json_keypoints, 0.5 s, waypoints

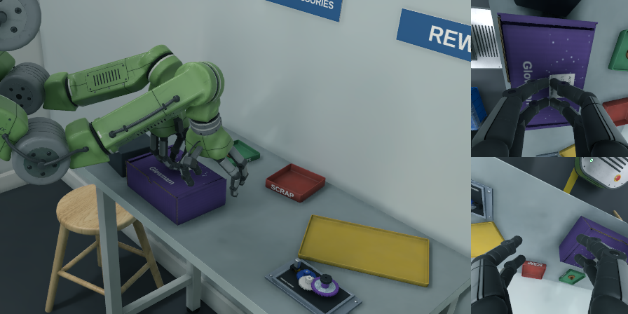R 441 -299 950, 26 7 -96, -43 90 -4, 86, tips 18 -51 146, 18 51 147, -18 51 146, -18 -51 147. L 469 -108 901, 14 1 -99, 99 1 14, 0, tips 18 7 146, 18 -7 146, -18 -7 146, -18 7 146. Base. Camera -228 -1085 1581, 59 64 -48, 75 -66 5
{"right": {"points": [410.0, -308.4, 1066.0, 463.4, -347.3, 952.7, 418.1, -251.6, 948.0], "thumb": [18.2, -51.0, 146.5], "index": [18.4, 51.1, 146.8], "middle": [-18.4, 50.7, 146.3], "ring": [-18.4, -50.7, 146.8]}, "left": {"points": [452.6, -109.0, 1019.8, 479.4, -108.2, 902.4, 459.6, -108.4, 899.6], "thumb": [18.3, 6.6, 146.2], "index": [18.4, -6.9, 145.9], "middle": [-18.4, -6.6, 145.8], "ring": [-18.4, 6.9, 145.6]}, "base": [0.0, 0.0, 0.000]}

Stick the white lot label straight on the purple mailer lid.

{"right": {"points": [409.8, -308.2, 1066.1, 463.1, -347.1, 952.8, 418.0, -251.7, 948.1], "thumb": [18.9, -50.8, 146.4], "index": [18.4, 50.3, 146.9], "middle": [-18.4, 51.0, 146.3], "ring": [-18.4, -51.0, 146.7]}, "left": {"points": [461.8, -108.7, 1017.9, 478.6, -108.4, 898.6, 457.4, -108.5, 897.5], "thumb": [18.3, 8.1, 146.3], "index": [18.4, -8.2, 146.1], "middle": [-18.4, -7.8, 145.9], "ring": [-18.4, 8.1, 145.7]}, "base": [0.0, -0.1, 0.000]}
